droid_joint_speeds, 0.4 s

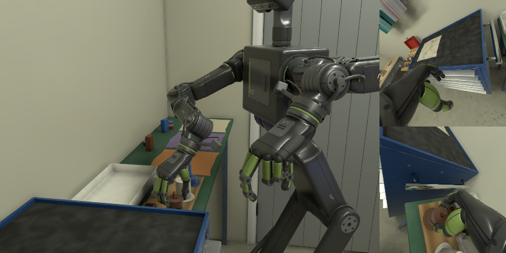R joints 70 -7 -93 82 34 -76 76, 443 187 58, 0 0 -100, 94 34 0, 41, tips 16 16 124, 23 72 126, 6 72 125, -10 43 56, -22 42 51. L joints 66 116 -66 116 91 -50 15, 332 529 237, 1 0 -100, -99 -17 -1, 64, tips 15 -7 125, 24 -86 125, 6 -86 125, -10 -40 66, -22 -39 60. Torso joints 479. Base. Camera 620 1065 532, -24 -93 -28, -97 26 -2

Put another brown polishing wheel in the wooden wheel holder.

[-0.02, 0.00, -0.02, -0.02, -0.02, 0.02, 0.00, 0.73, -0.001, -0.003, 0.000, 0.000, 0.000, 0.000, 0.000, 0.000, 0.000, 0.000, 0.000, 0.000, 0.000, 0.000, 0.000, 0.00, 0.00, 0.00, 0.00, 0.00, 0.00, 0.00, 0.33, 0.000, 0.000, 0.000, 0.000, 0.000, 0.000, 0.000, 0.000, 0.000, 0.000, 0.000, 0.000, 0.000, 0.000, 0.000, 0.000, 0.000, 0.000, 0.000]
